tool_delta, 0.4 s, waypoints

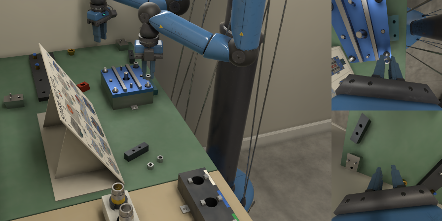R -244 760 1591, 0 100 0, -53 0 -85, 27. L -32 737 1261, 0 100 0, 100 0 5, 16. Base. Camera 1711, 2 58 82, 100 -4 0

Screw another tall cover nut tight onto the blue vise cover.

R501500500 L500500503500500500491 B500500500
